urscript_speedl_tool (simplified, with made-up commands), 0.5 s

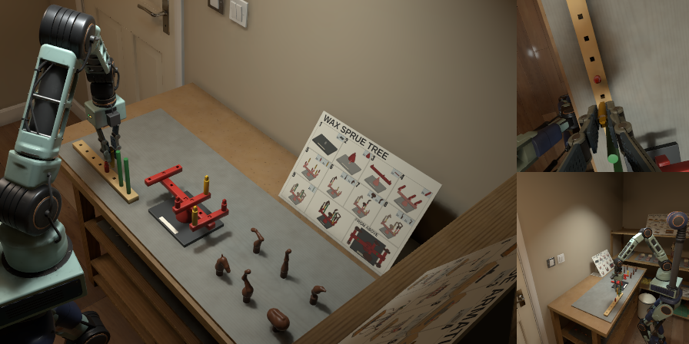R -355 1036 1313, 1 100 1, 75 -1 67, 14. Base. Camera 1164, 5 63 77, 100 -8 0

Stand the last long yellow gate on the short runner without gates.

speedl(in_tool([-0.068, 0.061, -0.142, 0.00, -0.01, 0.02]), a=5)
rq_move(255)
set_base([0.000, 0.000, 0.000])
